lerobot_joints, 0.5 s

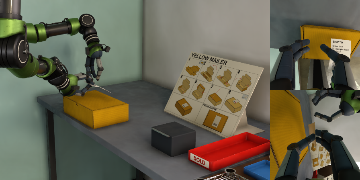R joints -42 -23 99 -24 -39 44, 439 -23 957, 96 24 -16, 17 -4 98, 0, tips 0 -5 144, 12 6 146, -12 6 146. L joints -10 11 86 39 -90 101, 527 69 963, 0 0 -100, -4 -100 0, 28, tips 0 23 146, 12 -22 146, -12 -22 147. Torso joints 801. Base. Camera -445 -1479 1398, 59 76 -27, 79 -61 0
{"right_j1.pos": -42.1, "right_j2.pos": -23.0, "right_j3.pos": 98.6, "right_j4.pos": -24.3, "right_j5.pos": -39.2, "right_j6.pos": 44.4, "right_grip.pos": 0, "right_thumb_x.pos": 0.0, "right_thumb_y.pos": -5.5, "right_thumb_z.pos": 144.1, "right_index_x.pos": 11.5, "right_index_y.pos": 6.3, "right_index_z.pos": 145.9, "right_middle_x.pos": -11.5, "right_middle_y.pos": 5.7, "right_middle_z.pos": 146.4, "left_j1.pos": -10.3, "left_j2.pos": 11.3, "left_j3.pos": 85.7, "left_j4.pos": 39.4, "left_j5.pos": -90.0, "left_j6.pos": 100.7, "left_grip.pos": 22, "left_thumb_x.pos": 0.0, "left_thumb_y.pos": 23.2, "left_thumb_z.pos": 145.5, "left_index_x.pos": 11.5, "left_index_y.pos": -21.9, "left_index_z.pos": 146.3, "left_middle_x.pos": -11.5, "left_middle_y.pos": -21.8, "left_middle_z.pos": 146.6, "t1.pos": 801.4, "forward.pos": 0.0, "left.pos": 0.0, "turn_left.pos": 0.0}

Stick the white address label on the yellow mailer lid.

{"right_j1.pos": -36.4, "right_j2.pos": -20.7, "right_j3.pos": 98.4, "right_j4.pos": -4.3, "right_j5.pos": -49.6, "right_j6.pos": 27.9, "right_grip.pos": 0, "right_thumb_x.pos": 0.0, "right_thumb_y.pos": 11.6, "right_thumb_z.pos": 135.1, "right_index_x.pos": 11.5, "right_index_y.pos": -10.4, "right_index_z.pos": 137.2, "right_middle_x.pos": -11.5, "right_middle_y.pos": -11.5, "right_middle_z.pos": 137.6, "left_j1.pos": -10.3, "left_j2.pos": 11.3, "left_j3.pos": 85.7, "left_j4.pos": 39.4, "left_j5.pos": -90.0, "left_j6.pos": 100.7, "left_grip.pos": 23, "left_thumb_x.pos": 0.0, "left_thumb_y.pos": 23.4, "left_thumb_z.pos": 145.6, "left_index_x.pos": 11.5, "left_index_y.pos": -22.2, "left_index_z.pos": 146.3, "left_middle_x.pos": -11.5, "left_middle_y.pos": -22.2, "left_middle_z.pos": 146.7, "t1.pos": 801.4, "forward.pos": 0.0, "left.pos": 0.0, "turn_left.pos": 0.0}
